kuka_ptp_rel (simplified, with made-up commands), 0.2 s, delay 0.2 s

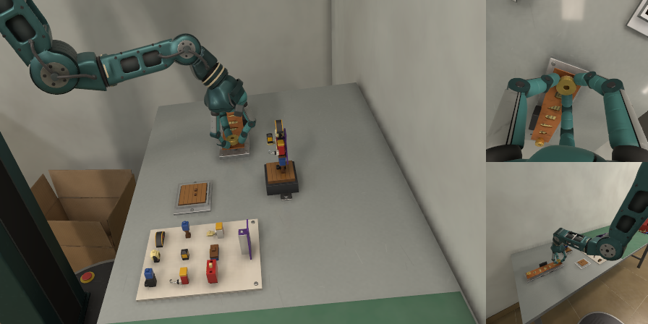R joints -14 7 84 -20 -56 -148, 482 63 43, 0 0 -100, -97 22 -1, 26, tips 0 -22 152, 18 10 152, -19 11 152. Torso joints 751. Base. Camera 506 -852 622, -1 81 -58, 99 -8 -12

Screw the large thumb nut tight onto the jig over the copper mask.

PTP_REL {A1 -2.27, A2 5.28, A3 -7.67, A4 -7.47, A5 -14.24, A6 24.23}
GRIP(10.2)
SET_thumb({thumb_x 0.0, thumb_y 1.6, thumb_z -0.6})
SET_index({index_x -1.2, index_y -0.7, index_z -1.1})
SET_middle({middle_x 1.4, middle_y -1.8, middle_z -1.6})
